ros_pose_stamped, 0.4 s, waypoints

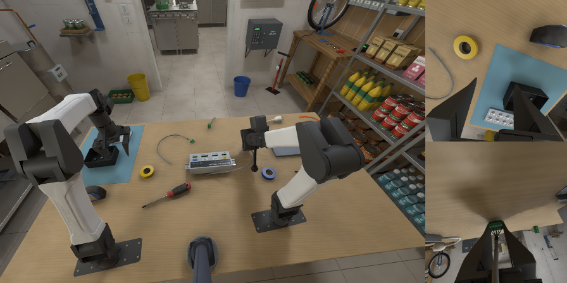R 404 -289 15, 69 3 -72, -3 100 2, 25. L 398 292 109, -3 0 -100, -4 100 0, 75. Camera -82 -16 644, 66 -13 -74, -20 -98 0
right_pose: {position: {x: 0.4040, y: -0.2891, z: 0.0153}, orientation: {x: -0.010, y: 0.928, z: 0.014, w: 0.373}}
right_gripper: {position: 0.0246}
left_pose: {position: {x: 0.3980, y: 0.2922, z: 0.1087}, orientation: {x: 0.022, y: -1.000, z: 0.000, w: 0.013}}
left_gripper: {position: 0.0750}

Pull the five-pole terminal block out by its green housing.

right_pose: {position: {x: 0.4048, y: -0.2891, z: 0.0153}, orientation: {x: -0.010, y: 0.927, z: 0.014, w: 0.375}}
right_gripper: {position: 0.0456}
